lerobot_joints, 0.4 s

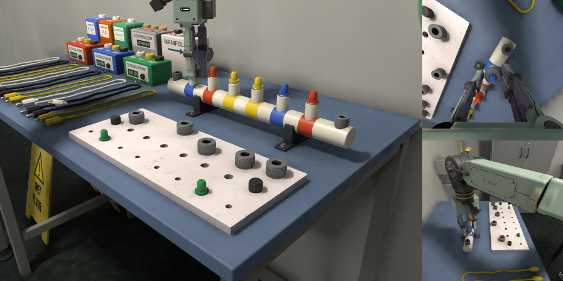R joints -47 114 90 86 66 92 -162, 775 11 895, 0 0 -100, 85 53 0, 36. Torso joints 550. Base. Camera 252 -593 1099, 62 66 -43, 72 -69 -2
{"j1.pos": -46.6, "j2.pos": 113.9, "j3.pos": 89.8, "j4.pos": 85.7, "j5.pos": 66.2, "j6.pos": 92.0, "j7.pos": -161.7, "grip.pos": 30, "t1.pos": 550.2, "forward.pos": 0.0, "left.pos": 0.0, "turn_left.pos": 0.0}

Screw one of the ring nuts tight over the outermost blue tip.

{"j1.pos": -46.6, "j2.pos": 114.0, "j3.pos": 89.7, "j4.pos": 85.7, "j5.pos": 66.2, "j6.pos": 92.0, "j7.pos": -161.8, "grip.pos": 20, "t1.pos": 550.1, "forward.pos": -0.1, "left.pos": 0.2, "turn_left.pos": 0.0}
